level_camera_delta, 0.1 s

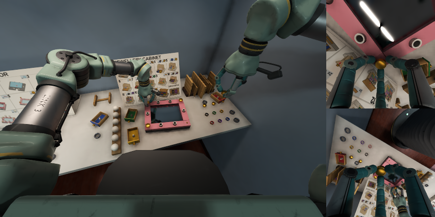R 245 286 325, -2 100 -2, -97 -2 -23, 21, tips 0 -19 145, 16 10 144, -15 9 144. L -103 522 487, 0 100 0, 3 0 -100, 29, tips 0 22 146, 19 -12 146, -20 -11 146. Base. Head 0 50. Camera 1378, 0 77 64, 100 0 0

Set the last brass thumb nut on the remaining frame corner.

R500500500500500500485t501503499i493497497m505498498 L500499500500500500506t500503500i503498500m498498500 B500500500 E499500
